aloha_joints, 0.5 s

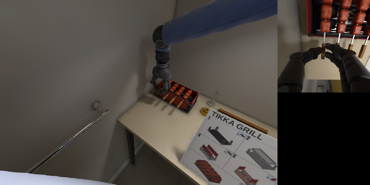R joints 116 -8 -122 91 -56 25 -72, 711 223 112, 1 -4 -100, -17 -99 4, 6, tips 0 -16 176, 15 13 178, -15 13 178. Torso joints 701. Base. Camera 129 40 661, 63 36 -69, 50 -87 0
[2.032, -0.132, -2.136, 1.586, -0.982, 0.437, -1.263, 0.04, 0.000, -0.016, 0.176, 0.015, 0.013, 0.178, -0.015, 0.013, 0.178, 0.701, 0.000, 0.000, 0.000]

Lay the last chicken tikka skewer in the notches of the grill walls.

[2.014, -0.141, -2.146, 1.585, -0.977, 0.411, -1.257, 0.00, 0.000, -0.017, 0.176, 0.015, 0.014, 0.178, -0.015, 0.014, 0.178, 0.701, 0.000, 0.000, 0.000]
